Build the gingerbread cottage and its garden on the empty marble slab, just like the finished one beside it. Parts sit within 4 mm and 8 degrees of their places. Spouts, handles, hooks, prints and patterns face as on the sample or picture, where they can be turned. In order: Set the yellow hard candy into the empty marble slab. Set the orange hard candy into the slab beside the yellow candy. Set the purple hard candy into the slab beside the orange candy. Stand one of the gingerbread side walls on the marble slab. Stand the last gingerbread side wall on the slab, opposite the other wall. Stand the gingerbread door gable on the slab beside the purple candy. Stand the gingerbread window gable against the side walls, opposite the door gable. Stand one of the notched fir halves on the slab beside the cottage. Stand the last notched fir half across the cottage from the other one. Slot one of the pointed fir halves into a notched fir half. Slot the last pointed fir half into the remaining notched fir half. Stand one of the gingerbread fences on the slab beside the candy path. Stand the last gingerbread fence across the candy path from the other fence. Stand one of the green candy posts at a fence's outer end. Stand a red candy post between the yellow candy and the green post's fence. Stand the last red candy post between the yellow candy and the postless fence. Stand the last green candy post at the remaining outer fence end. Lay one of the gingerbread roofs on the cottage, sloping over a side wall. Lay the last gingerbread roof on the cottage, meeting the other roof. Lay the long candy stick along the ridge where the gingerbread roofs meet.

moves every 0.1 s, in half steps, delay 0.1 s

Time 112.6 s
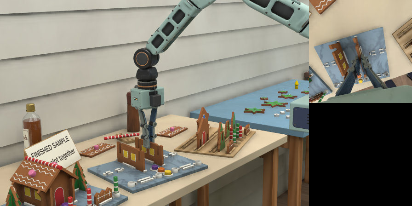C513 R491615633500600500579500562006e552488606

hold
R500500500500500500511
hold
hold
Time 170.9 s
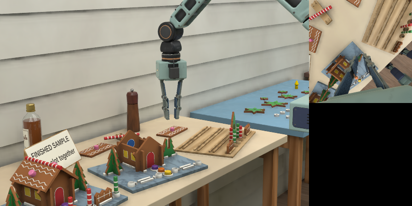C513 R514597656499600500599501516021e570471618

R576496575500522500500
R578496575500524500500
R578496575501524498500
R576496575501522498500
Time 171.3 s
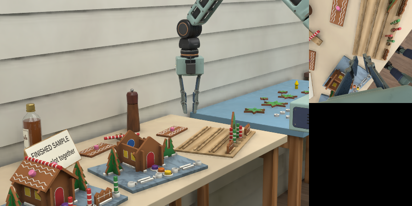C513 R531596673499600500600501499021e577468624

R576496575500522500500
R577496577500522500500
R578496575501522498500
R578498575501522498500
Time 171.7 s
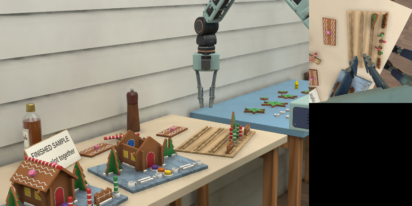C513 R548595689500600500598500482021e583468632

R576496575502522501500
R579496578502522501500
R574498574500522500500
R561508558500518500500
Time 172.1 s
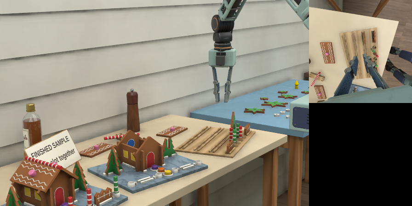C513 R565594706500600501594501466021e589470640

R545518543501512498500
R523520524501508498500
R507518509
R502512501502500501500
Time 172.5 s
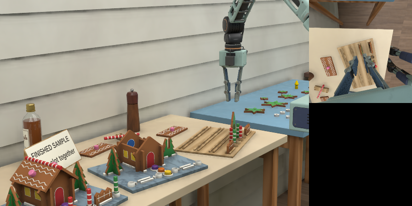C513 R575597716500600500590500456021e591475647

R501506498
hold
hold
hold
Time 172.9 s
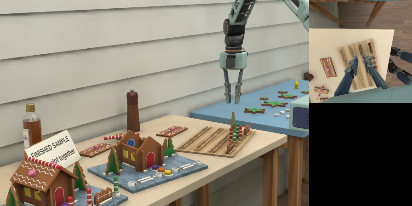C513 R575598716500600501590500456021e591475647

hold
R501518498500498500500
R500538494
R500552494
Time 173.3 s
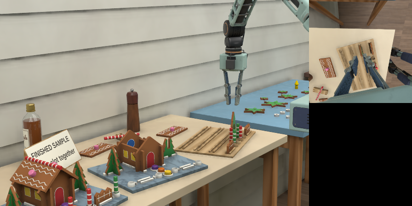C513 R576601715500600501590500457021e591476648

R501550498
R503540499
R500522500
R498508499
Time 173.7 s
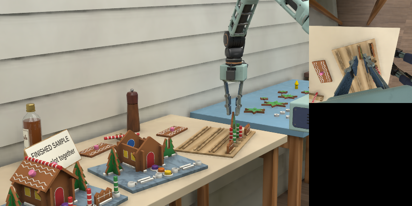C513 R576611715500600500590500457021e590481651

hold
R500500500
hold
R500500500500498500486
hold
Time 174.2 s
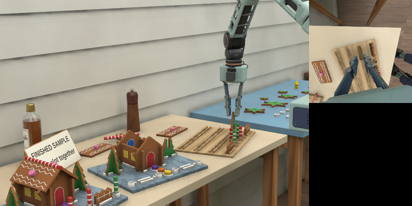C513 R576611715500600501590500457021e589481652

R500500500500500500500
hold
hold
hold
R500482500
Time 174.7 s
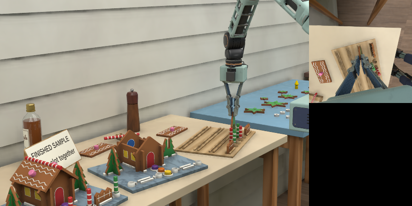C513 R576611715500600501590500457007e589481652

R499464497
R488444487500496500500
R476438474500490500500
R456448453500480500500
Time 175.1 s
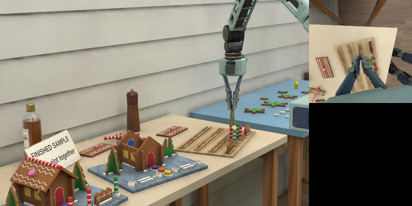C513 R574602713500600501591501459007e590477648

R442470435498470499500
R432484427499466497500
R428486425501466498500
R427486422500466500500
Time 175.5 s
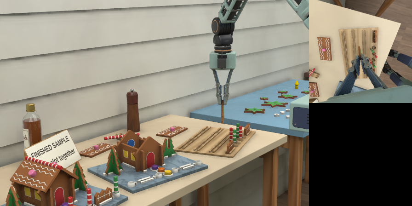C513 R561596699500600501598500480007e588470638

R429486423498468499500
R430488426498468499500
R430488426500468500500
R431486424499468502500
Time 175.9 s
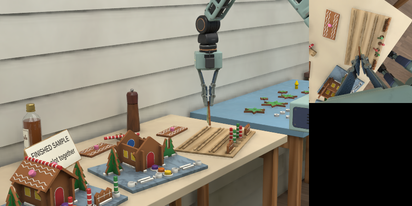C513 R545593683500600501600500505007e584466629

R431486424497468501500
R430486426498466499500
R428486425500466500500
R427486422500466500500
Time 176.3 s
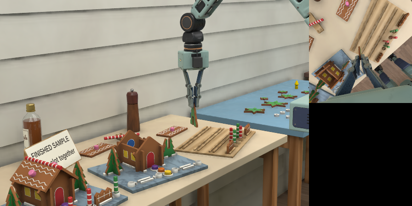C513 R530590666500600501595500530007e581464622

R431488424500468500500
R432488427500468500500
R433490429497470501500
R447502443497476501500
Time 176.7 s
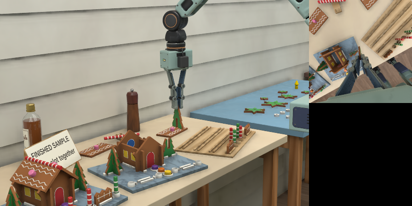C513 R514587649500600501585499552007e576464615

R462514460500482500500
R480518479500490500500
R492516493
R500510500499500502500
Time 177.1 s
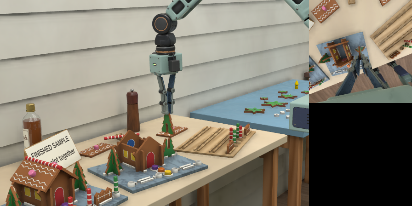C513 R507590642501600501579499562007e572467613

R500504500
hold
hold
hold
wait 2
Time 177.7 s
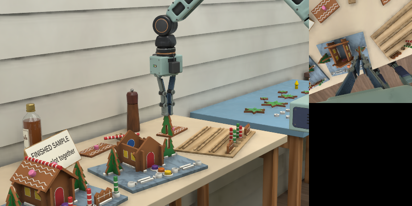C513 R507591642500600500579500562007e571468613

R501508503
R501516503499500502500
R501520503
R500516500
R500516500
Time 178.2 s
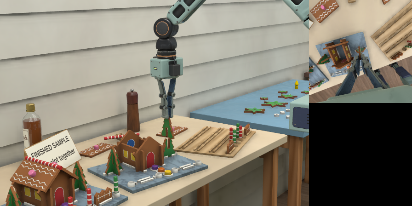C513 R507593643499600500579501562007e570469614

R500522500
R500532500
R500538500
R500540500
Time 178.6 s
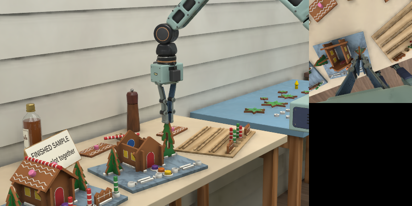C513 R507598643499600500579501562007e568471615

R500540500
R500538500
R500532500
R500522500
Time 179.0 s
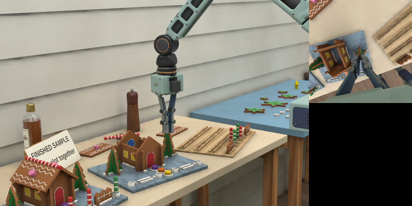C513 R507607643499600500579501562007e565475617

R500512500
R499504502
R500502500
hold
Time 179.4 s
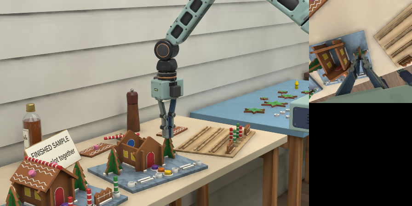C513 R507610643499600500579501562007e563477617

hold
R500502500498500499511
hold
hold
hold
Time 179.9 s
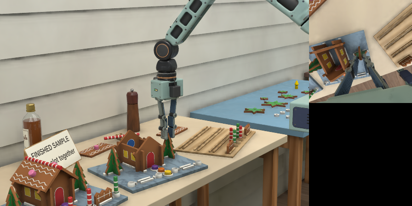C513 R507611643500600499579501562018e563477618

hold
hold
R500480500502500501504
R500462500502498501500
R504446501500490500500
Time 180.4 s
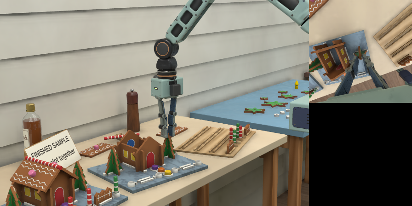C513 R507608643499600500579501562020e564476617

R507440503500480500500
R509440504500470500500
R512444502500464500500
R518450503501464498500
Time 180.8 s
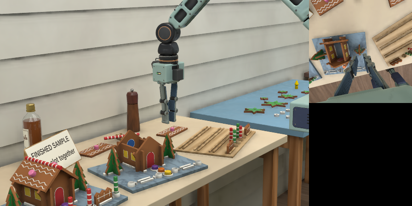C513 R509595643499600500567501575022e570470616

R522454504501464498500
R524458505500462500500
R529464507500462500500
R535468509501462498500
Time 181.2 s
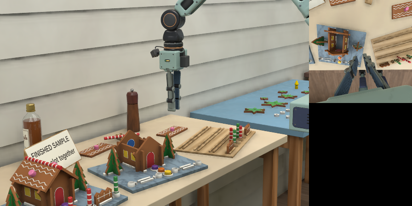C513 R514586644499600500543500590022e578464616

R539470509501464498500
R543476510500464500500
R551482511498464499500
R555488513499462497500
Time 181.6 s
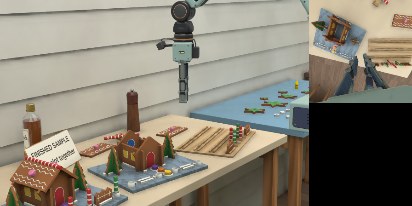C513 R523580646499600500517500599022e587458616

R557492513501462498500
R561498515500464500500
R565504514500464500500
R563510514501462498500
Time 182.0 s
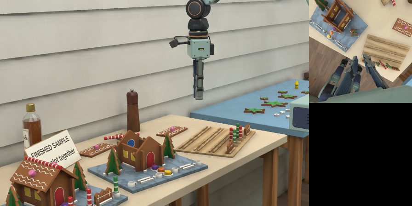C513 R536579649499600500489500599022e596454616

R559514514501462498500
R553518512500464500500
R551522513500464500500
R545528511501464498500
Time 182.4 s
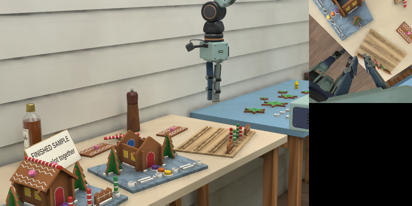C513 R549582652499600500461499592022e602452617

R541534510501462498500
R536538507501462498500
R531540508500464500500
R526544506500464500500
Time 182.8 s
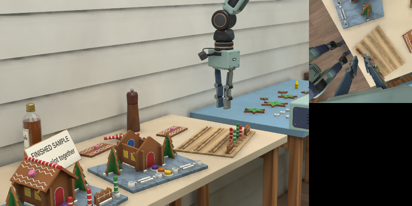C513 R557590654500600500437500578022e604453620

R519546505500464500500
R516550504500462500500
R514556503500464500500
R510556502501468498500
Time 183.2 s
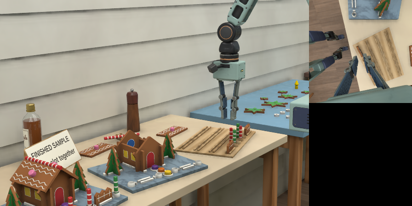C513 R562600655500600500418500557022e603456628

R506554502503474499500
R502540501502484501500
R502524501
R502510501
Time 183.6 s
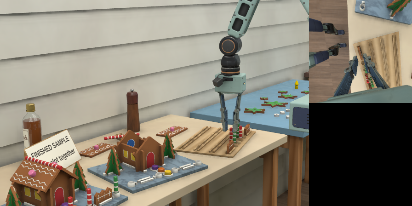C513 R563610655500600500410500543022e598462635

R500504500
hold
hold
hold
R499518497
